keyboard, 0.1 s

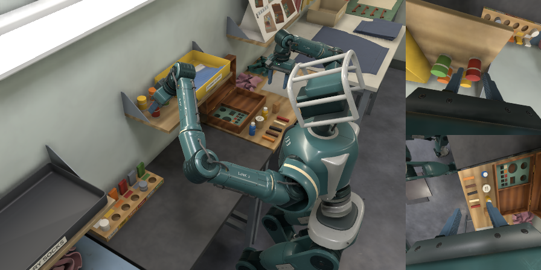R 325 876 1383, 0 100 1, -85 0 53, 58. L -160 769 1066, -49 82 30, -52 0 -85, 45. Base. Camera 1958, 0 65 76, 100 0 0

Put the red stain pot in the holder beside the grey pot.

L> a1 f1 w1
